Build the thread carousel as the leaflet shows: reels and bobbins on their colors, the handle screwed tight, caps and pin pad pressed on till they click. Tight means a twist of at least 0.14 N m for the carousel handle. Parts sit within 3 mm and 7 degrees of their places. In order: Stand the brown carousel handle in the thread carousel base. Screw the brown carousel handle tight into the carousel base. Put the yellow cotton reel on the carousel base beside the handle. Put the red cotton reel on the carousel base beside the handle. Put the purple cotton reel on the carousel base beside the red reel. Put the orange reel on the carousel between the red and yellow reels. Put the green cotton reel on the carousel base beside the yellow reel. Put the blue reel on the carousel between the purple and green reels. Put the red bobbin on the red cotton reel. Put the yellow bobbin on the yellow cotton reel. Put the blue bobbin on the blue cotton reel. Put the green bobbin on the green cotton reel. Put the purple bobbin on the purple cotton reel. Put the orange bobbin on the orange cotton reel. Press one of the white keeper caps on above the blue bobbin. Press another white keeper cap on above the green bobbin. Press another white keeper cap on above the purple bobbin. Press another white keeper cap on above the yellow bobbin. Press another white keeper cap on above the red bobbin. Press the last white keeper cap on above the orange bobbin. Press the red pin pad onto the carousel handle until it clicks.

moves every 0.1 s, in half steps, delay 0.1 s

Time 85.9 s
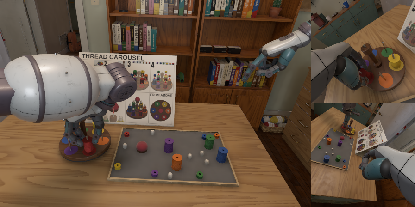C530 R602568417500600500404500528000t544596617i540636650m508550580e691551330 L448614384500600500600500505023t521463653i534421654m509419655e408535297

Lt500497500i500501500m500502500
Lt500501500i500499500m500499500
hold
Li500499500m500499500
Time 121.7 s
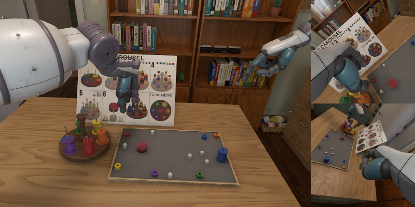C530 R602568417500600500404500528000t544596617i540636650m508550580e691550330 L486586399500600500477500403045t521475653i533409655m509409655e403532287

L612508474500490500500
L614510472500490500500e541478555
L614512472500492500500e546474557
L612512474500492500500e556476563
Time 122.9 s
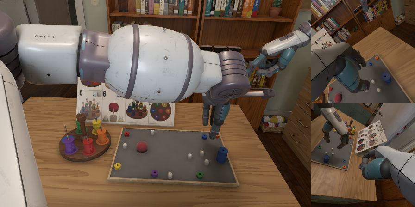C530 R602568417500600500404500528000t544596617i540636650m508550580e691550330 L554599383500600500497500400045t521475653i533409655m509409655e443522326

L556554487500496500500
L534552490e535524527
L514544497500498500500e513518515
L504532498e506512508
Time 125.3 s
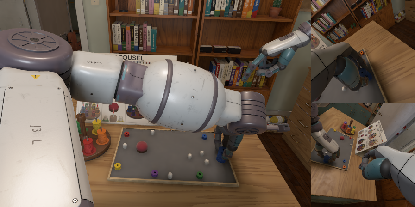C530 R602568417500600500404500528000t544596617i540636650m508550580e691550330 L562618381499600500499500400023t522464653i533420654m509420654e452532334

Lt500494499i500504499m500505498
hold
hold
L500486500m500504499e496488496
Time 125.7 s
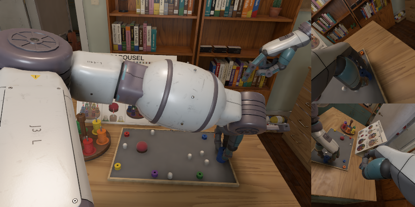C530 R602568417500600500404500528000t544596617i540636650m508550580e691550330 L562618381499600500499500400023t522465653i534421654m509421654e452532334

L494474500e494480492
L480464503501496499500e480478484
L463462504500494500500e467480477
L438460508499490499500e451478465
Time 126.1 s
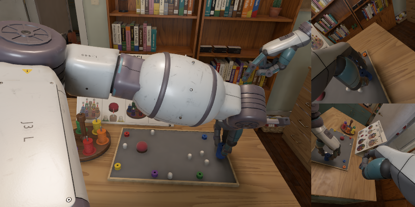C530 R602568417500600500404500528000t544596617i540636650m508550580e691550330 L558612382500600500501500400023t522465653i534421654m509421655e449528331

L420458510500488500500
L404460512500486500500
L399462512499484501500e430486446
L394462513499484501500e432486441
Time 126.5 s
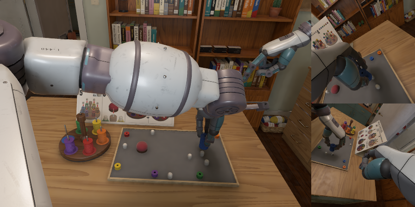C530 R602568417500600500404500528000t544596617i540636650m508550580e691550330 L540603384500600500511500401023t522465653i534421654m509421655e435525321

L393464512500484500500e434490438
L391468513500484500500t500493498e433498437
L391468513499482501500e443496441
L393468515499482501500e446498441
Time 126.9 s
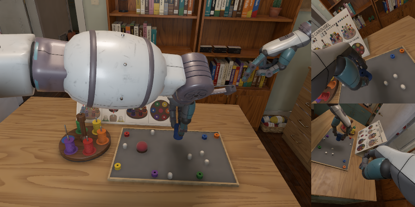C530 R602568417500600500404500528000t544596617i540636650m508550580e691550330 L518597387501600500522500403023t522464653i534421654m509421655e421524308

L394468513500484500500m500505498e447504439
L393472512500484500500e451506441
L391472513500484503500
L391472513500484503500e456530450
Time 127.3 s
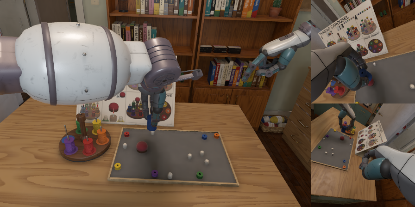C530 R602568417500600500404500528000t544596617i540636650m508550580e691550330 L499591389501600500532500405023t522465653i534421654m509421654e413525299

L391474513499482501500e456534450
L390476515500482500500e465524453
L390476515501482501500t500491498e470510453
L391478513501484501500t500492499e473512456
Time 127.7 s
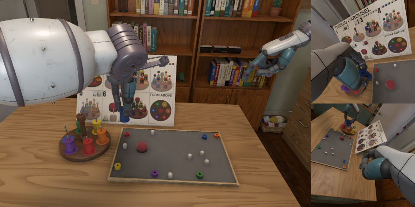C530 R602568417500600500404500528000t544596617i540636650m508550580e691550330 L473585392501600500545500411023t522465653i534421654m509421654e403531286

L391480513499484501500e475510457
L389482514499482501500t500493499m500504499e477508460
L389486514501482501500e480508462
L391492513501484501500t500492498
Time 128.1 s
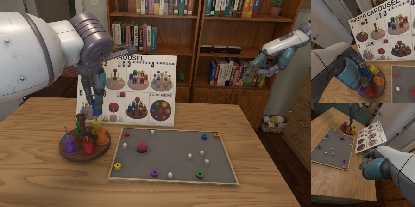C530 R602568417500600500404500528000t544596617i540636650m508550580e691550330 L450582395501600500555500417023t521465653i534421654m509421655e398533278

L394498513501484501500
L404508512500484500500
L417518510500486500500m500505498e491512483
L438528508500490503500t500491498m500506498e492508485
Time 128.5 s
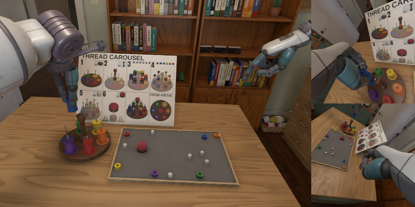C530 R602568417500600500404500528000t544596617i540636650m508550580e691550330 L431583397501600500564499423023t521464653i534421654m509421655e395536273

L456536506500494503500t500493498m500505498
L479546502t500492498
L492548503t500493498
L499542501
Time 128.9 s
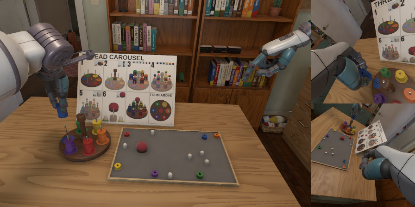C530 R602568417500600500404500528000t544596617i540636650m508550580e691550330 L424592398500600499566500425023t521465653i534421654m509421655e394539272

L500530500
L501516499
hold
hold
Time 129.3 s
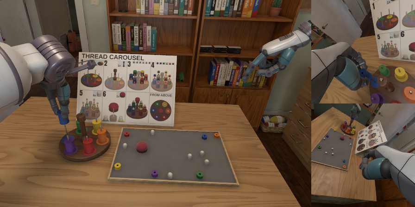C530 R602568417500600500404500528000t544596617i540636650m508550580e691550330 L424596398500600500566500425023t521465653i534421654m509421655e394541272

L500500500
hold
L497504500
L497508500
L499512499
L499514499
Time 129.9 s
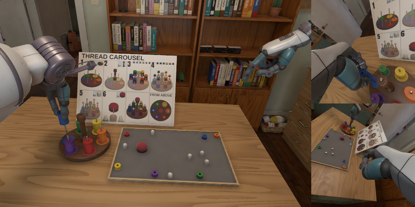C530 R602568417500600500404500528000t544596617i540636650m508550580e691550330 L424597398500600500566500425023t521465653i534421654m509421655e394541272

L500514500e498498496
L500514500
hold
L500504500
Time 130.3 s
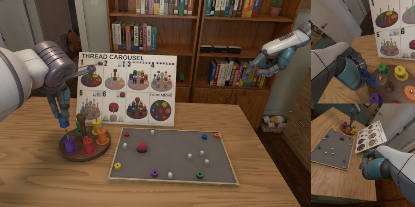C530 R602568417500600500404500528000t544596617i540636650m508550580e691550330 L424600398500600500566500425023t521465653i534421654m509421655e394541272

hold
hold
L500510500
L500524500
L500538500
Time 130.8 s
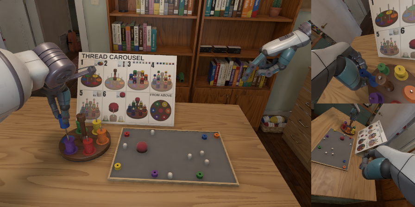C530 R602568417500600500404500528000t544596617i540636650m508550580e691550330 L424600398500600500566500425023t521465653i534421654m509421655e394542272

L500544500
L500544500
L500542500e500508503
L500534500501498499500e502504504
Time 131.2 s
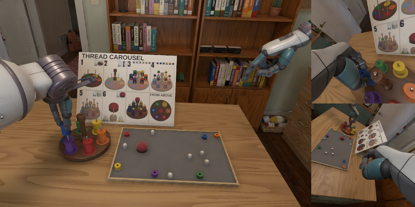C530 R602568417500600500404500528000t544596617i540636650m508550580e691550330 L424610398500600500566500425023t521465653i534421654m509421654e393545272

L500526500
L500518500
L499512501t501494499i499502500m500503499
Lt500498500i500501500m500501500
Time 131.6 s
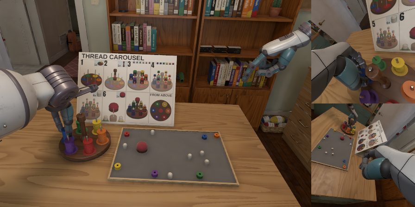C530 R602568417500600500404500528000t544596617i540636650m508550580e691550330 L424615398500600500567500425023t521465653i534421654m509421654e393546273

L500502500t500501500i500499500m500499500
L500500500
Lt500501500i500499500m500499500
Li500498500m500499500
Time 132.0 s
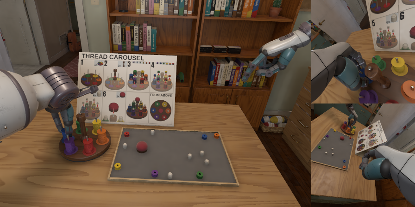C530 R602568417500600500404500528000t544596617i540636650m508550580e691550330 L424615398500600500567500425027t521467653i534420654m509419655e393546273

Lt500503500i500497500m500497500
Lt500507500i500493500m500492500
Lt500506500m500493500
Lt501503500
hold
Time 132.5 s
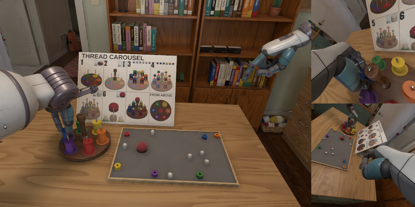C530 R602568417500600500404500528000t544596617i540636650m508550580e691550330 L424615398500600500567500425040t522473653i534412654m510412655e393546273

Li500499500
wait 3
L500486500
L500472500
L500452500
L501444499
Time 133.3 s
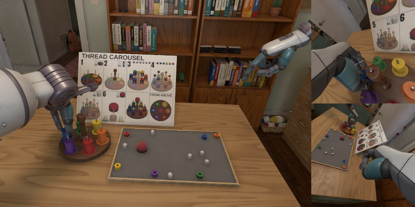C530 R602568417500600500404500528000t544596617i540636650m508550580e691550330 L424612398500600500566500425040t522473653i534412654m510412655e393545272

L501442499e501478496
L500450500
L500460503
L500474500
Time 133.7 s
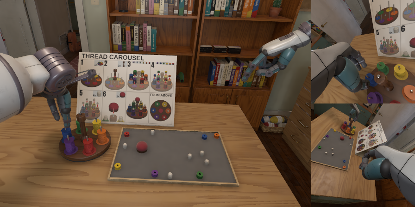C530 R602568417500600500404500528000t544596617i540636650m508550580e691550330 L424600398501600500567500425040t522473653i534412654m510412655e394541272

L500486500
hold
hold
hold
L500500500t500504501i499494502m499505497
